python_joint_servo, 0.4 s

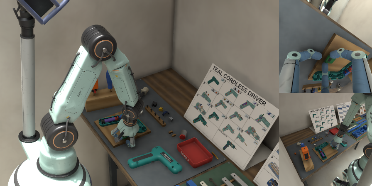R joints 5 15 142 52 24 -143, 278 51 20, 1 31 -95, 2 95 31, 26, tips 0 -19 131, 20 9 132, -19 9 132. Torso joints 256. Base. Camera -339 -1124 1263, 41 69 -59, 86 -51 0
arm.servo_j([0.087, 0.254, 2.479, 0.904, 0.423, -2.496])
arm.gripper.move(0.026)
arm.move_thumb(0.000, -0.019, 0.131)
arm.move_index(0.020, 0.009, 0.132)
arm.move_middle(-0.019, 0.009, 0.132)
torso.move(0.256)
base.move(0.000, 0.000, 0.000)

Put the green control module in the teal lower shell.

arm.servo_j([-0.063, 0.189, 2.490, 0.373, 0.316, -1.851])
arm.gripper.move(0.011)
arm.move_index(0.016, 0.009, 0.130)
arm.move_middle(-0.015, 0.009, 0.130)
